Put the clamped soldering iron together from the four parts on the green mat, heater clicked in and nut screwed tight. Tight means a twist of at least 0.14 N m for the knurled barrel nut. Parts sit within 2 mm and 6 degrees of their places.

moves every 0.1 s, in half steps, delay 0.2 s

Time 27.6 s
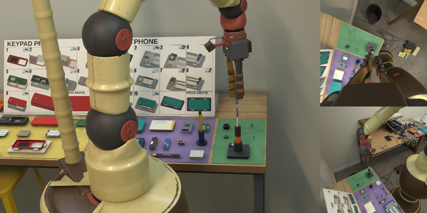C529 R541695617503599490525490404008e483564560

R499518499
R499514499
R499512499501500501500
R499508499
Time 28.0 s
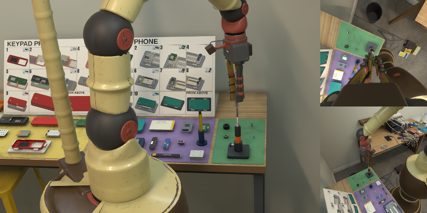C529 R541699618501599490525490404008e485565562

R499504499500500500500
R500502497
R500500494
R500500492
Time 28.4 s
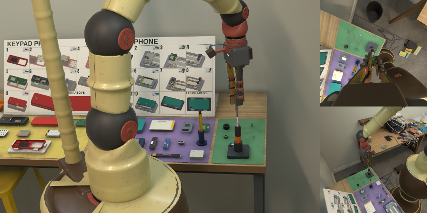C529 R541701618501599490525490404008e486566563

R499500490
R499500490
R500500492504500502500
R499500493508500503500
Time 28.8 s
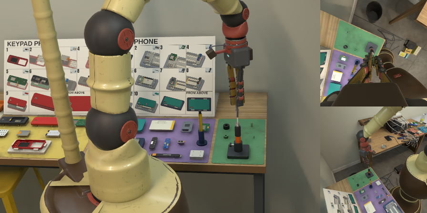C529 R541702617501599490525490404008e486566563

R497500494511500503500
R499500496513500502500
R497498497510500502500
hold
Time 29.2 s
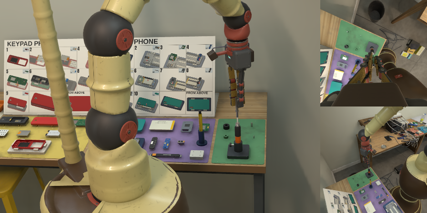C529 R542702616499600495525495403008e486566561

hold
R499498499
hold
hold
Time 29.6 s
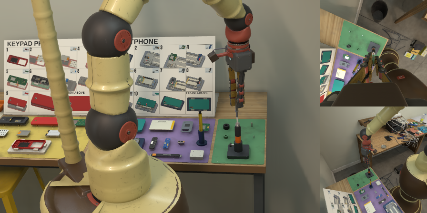C529 R541702616498600499525500403008e486565559

hold
hold
R497512497
R497528497
R500534497
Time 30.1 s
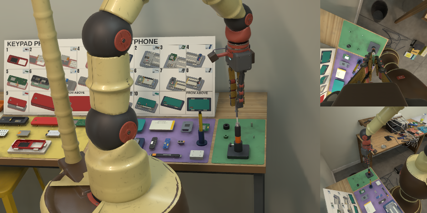C529 R541703616498600499525500403008e486565559

R500534497
R500530497
R500524497501500499528
R497512497
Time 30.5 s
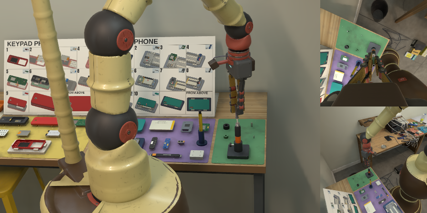C529 R541710616498600499525500403008e489568562

hold
hold
R500496497
hold
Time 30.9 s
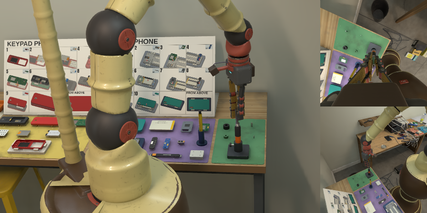C529 R541714616498600499525500403008e490570564

hold
hold
hold
hold
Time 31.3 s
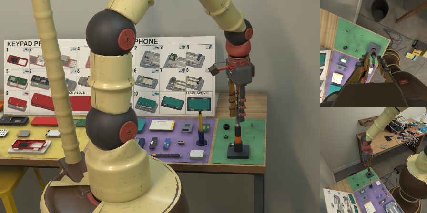C529 R541714616498600499525500403031e490570564

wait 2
R500474497
R499448499
R499426501
R494424511
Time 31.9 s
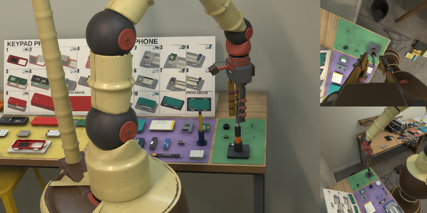C529 R541712616498600499525500403036e489569563

R492452545
R487488579
R485512594
R484520593501500499500
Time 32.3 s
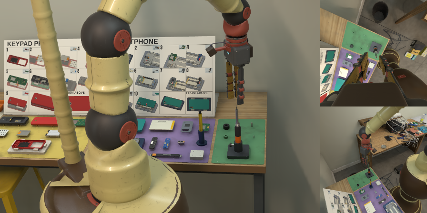C529 R540698621499600500525500403036e484565560

R481532584
R480544574
R485564559501500499500
R492580545
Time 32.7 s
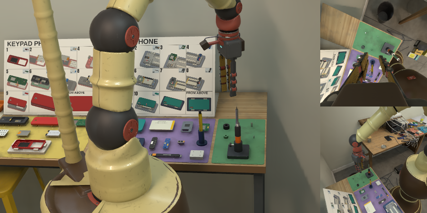C529 R537703642499600499525499403036e487571573

R494590529
R498590518
R497584511
R497574508
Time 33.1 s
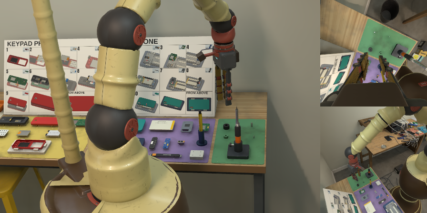C529 R535720653500600498525498403036e492582586

R498556504
R500536503
R500516500
hold
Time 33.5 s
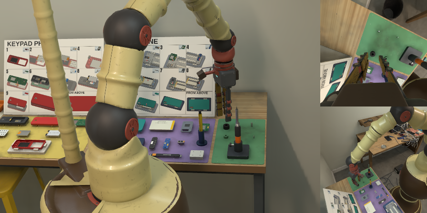C529 R535737655500600499525499403036e495591594

hold
hold
R500512497
R500526497
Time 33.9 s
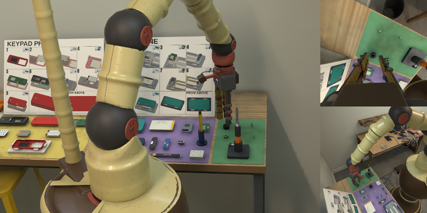C529 R535739656500600499525499403036e496593594

R500526497
R500516500
R499510499
R497506497
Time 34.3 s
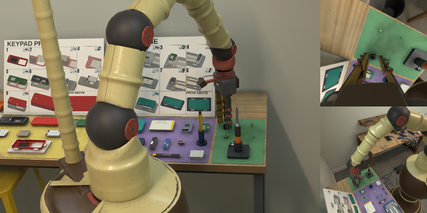C529 R535744656500600499525499403036e497596596

R499502499
R500500497
R500498497
hold
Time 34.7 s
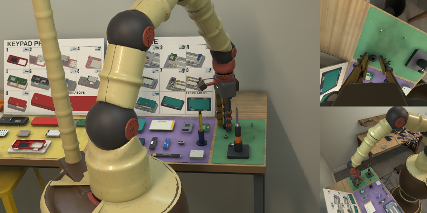C529 R535746656500600499525499403036e498597597

hold
R499496499501500499464
hold
hold
hold
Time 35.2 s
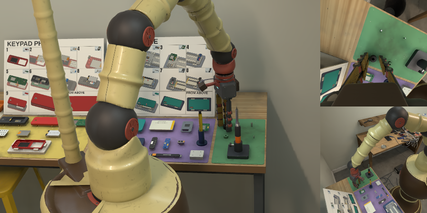C529 R535746656500600500525500403036e498597597

hold
hold
hold
hold
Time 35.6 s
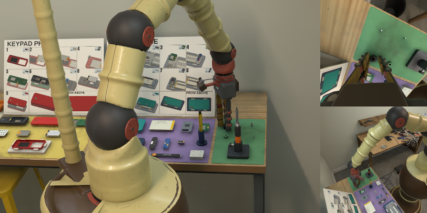C529 R535746656500600500525500403026e498597597

hold
hold
hold
hold
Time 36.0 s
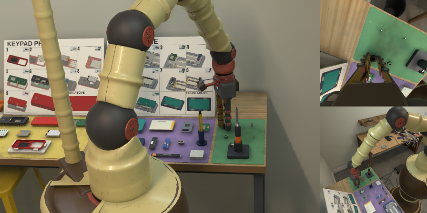C529 R535746656500600500525500403020e498597597

hold
hold
R500470497
R500442497
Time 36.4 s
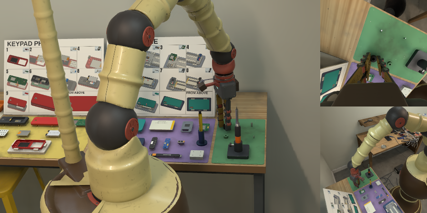C529 R535746656500600500525500403020e498597597

R500414497
R499400496
R499390496
R498390491
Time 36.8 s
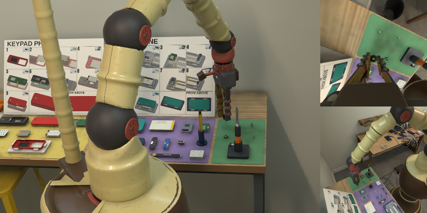C529 R535733656501600501525500403020e495591593

R501392480
R505398466
R506412444493500501500
R506428420486500499500
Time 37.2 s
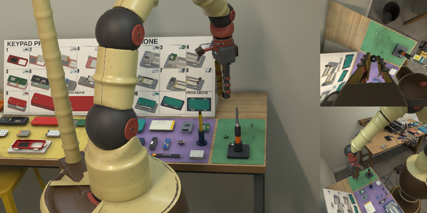C529 R535710653501600501525500403020e489578583

R507450403482500498500
R509468396480500496500
R510486400480500496500
R510496413483500496500
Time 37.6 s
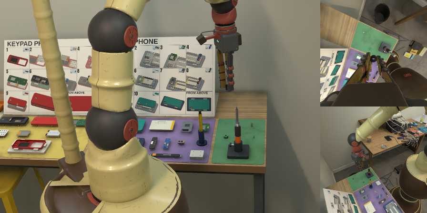C529 R537697636502600492525492404020e485569571

R509500433487502498500
R507502454492500497500
R503506470
R499510484497500500500
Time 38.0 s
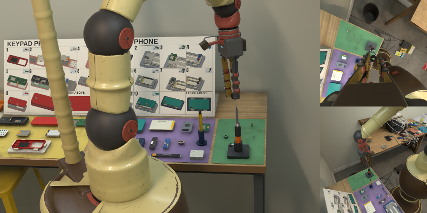C529 R539696619504598482524482405020e483566565

R499508493
R500506497
hold
R499498496
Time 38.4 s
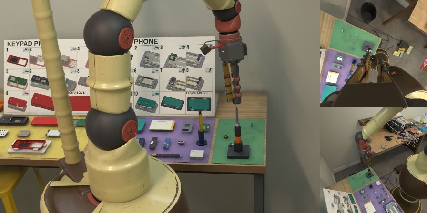C529 R539699617505598480525480405020e484566565

hold
Re507494510
hold
hold
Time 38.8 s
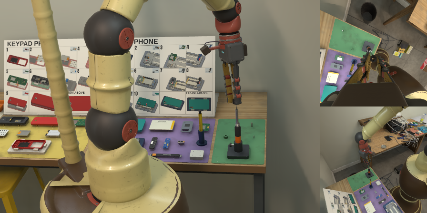C529 R539699617505598480525480405020e484567565

R500506497
R500516497
R500518497
R499514499501500499500
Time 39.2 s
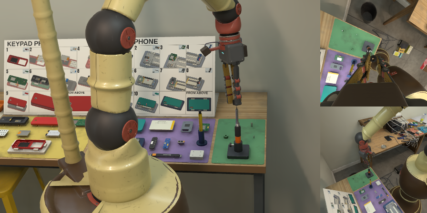C529 R539701617504598480525480405020e485566566

R499510499
R497508497
R499506496
R499506493
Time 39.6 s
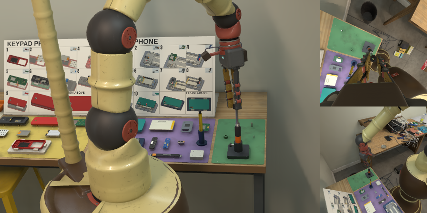C529 R539704617505598481524480405020e486568567

R502504490
R501502489
R500502492
R499502493
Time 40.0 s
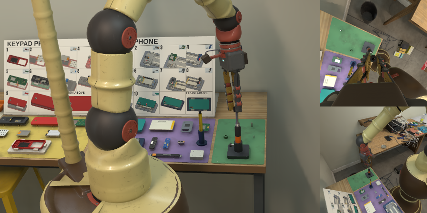C529 R540706616505598481524480405020e486568568

R499502496
R500502497
R500500497511500503500
R500500497521500505500
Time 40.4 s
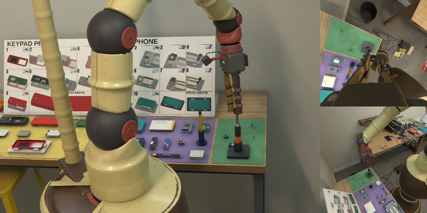C529 R540707615505598481524480405020e487569568

R497498497527500506500
R496498498524500506500
R497498500515500502500
R500498500
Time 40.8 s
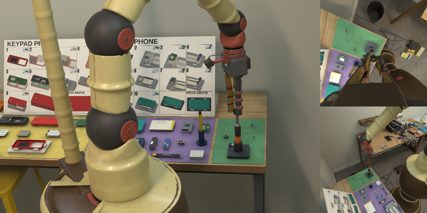C529 R539708615501600495525495403020e486567563

R500498500501500501500
hold
hold
hold
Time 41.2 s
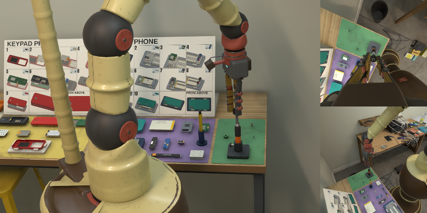C529 R539708616500600500525500403020e486566561

hold
R499496496
hold
hold
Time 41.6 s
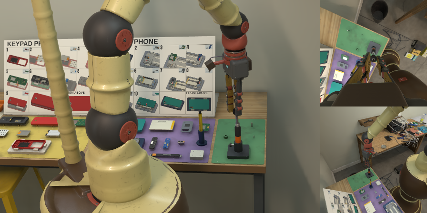C529 R539708616500600500525500403020e486566561

hold
R499506499496500498500
R499516501493500498500
R497524503492500497500
R499524501492500497500
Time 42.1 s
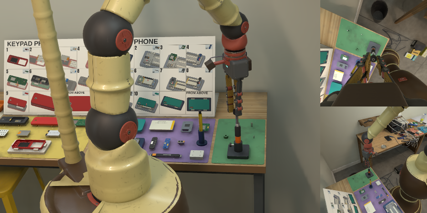C529 R539709616500600499525499403020e487567561

R500520500493500498500
R500514500496500498500
R499510499
R497508497
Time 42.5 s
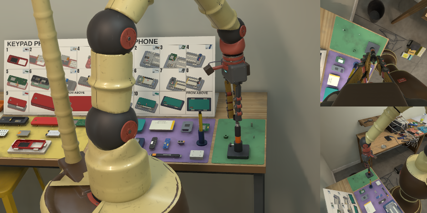C529 R539714617502600492525492403020e489570567

R497506497500500500500
R499504496
R499502496
R499500496
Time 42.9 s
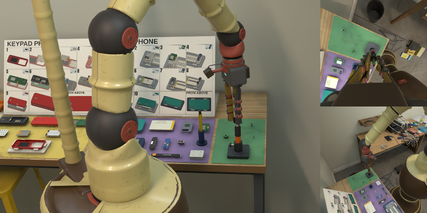C529 R539717617502600491525491404020e490571568

R500500492
R501502489
R501502489505500503500
R501502489511500503500
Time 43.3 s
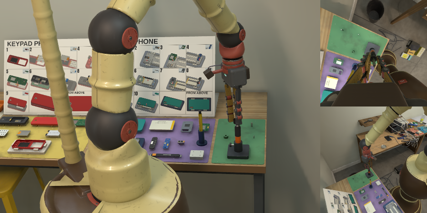C529 R539717617502600492525491404020e490571568

R500502492511500503500
R500504494507494502500
R499502496501456501500
R497498494500416500500
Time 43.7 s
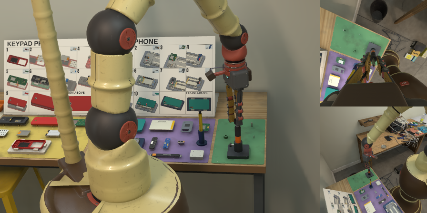C529 R540717616501600498525498403020e490570565

R497496494500398500500
R497496494500392500500
R496496493499390501500
R497496494499392499500
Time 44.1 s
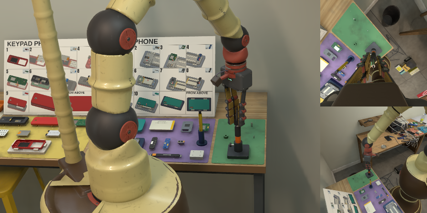C529 R540718616501600500569500427021e491570565

R497498494499392501500
R497498494499390501500
R497496494500392500500
R496496493500398500500
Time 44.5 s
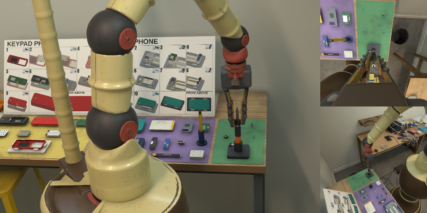C529 R540718616501600500599499489021e491570565

R496496493500436500500
R496496493499476499500
R496496493499492501500
hold
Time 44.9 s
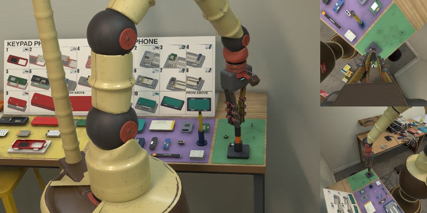C529 R540718616501600501580499560020e490570565

hold
R496496493499540501500
R496496493499584501500
R496496493499602501500
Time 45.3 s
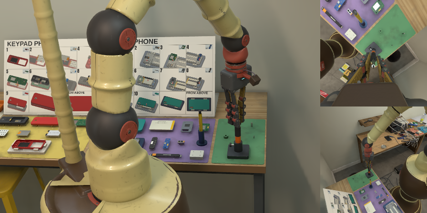C529 R540718616500600501578499562020e490570565

R496496493500606503500
R496496493500606503500
R497496494500606503500
R497496494500606503500
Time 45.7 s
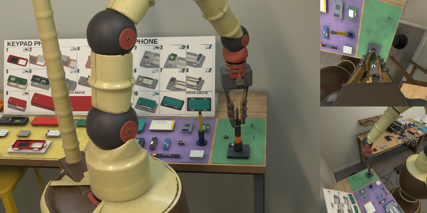C529 R540718616501600501600499497020e490570565

R496496496500606503500
R496496496500604503500
R496496496501604501500
R496498496501606501500
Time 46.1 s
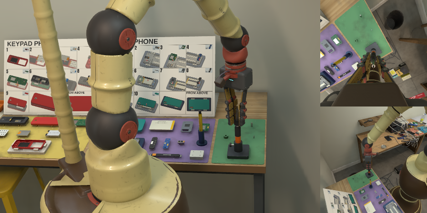C529 R540718616501600500569499427020e490570565

R496498496501606501500
R496498496501606501500
R496498496501606501500
R497498494501606501500
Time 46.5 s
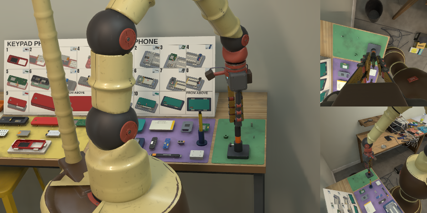C529 R540718616501600500498500400020e490571565

R497498494501606501500
R497498494500604500500
R497498494500604500500
R499498496500606500500
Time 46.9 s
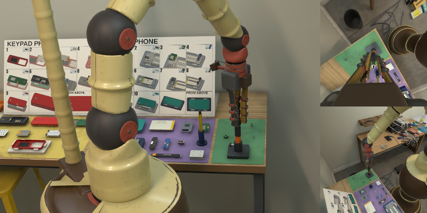C529 R540718616500600500427500431020e491571565

R499498496500606500515
R499498496500606500511
R499498496500598500500
R497498494500562500500
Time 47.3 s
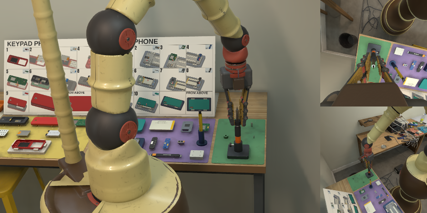C529 R540718616500600500400500502020e491571565

R497498494500516500500
R499496499500458500500
R500496500500414500500
R501496499500396500500
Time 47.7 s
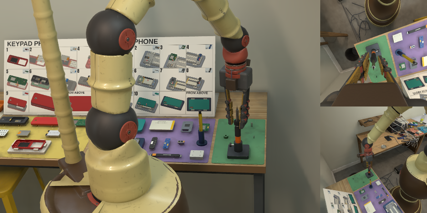C529 R540719615500600500412500547030e491571565

R500496497500392500500
R499496496500392500500
R499496496501392501500
R500496497501392501500
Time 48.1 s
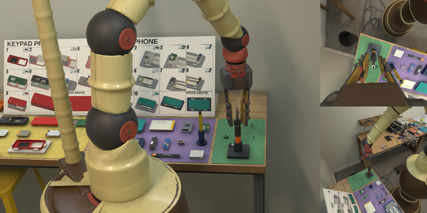C529 R540718616500600499403500475031e491571565

R500498497500394500500
R499498499501394499500
R497496497500392500500
R499496496500392500500
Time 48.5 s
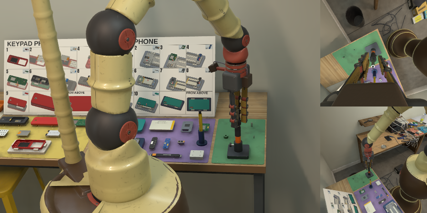C529 R540718616500600499452499412031e491571565

R500496497500392500500
R500496497500392500500
R500496497500392500500
R499498499500392500500
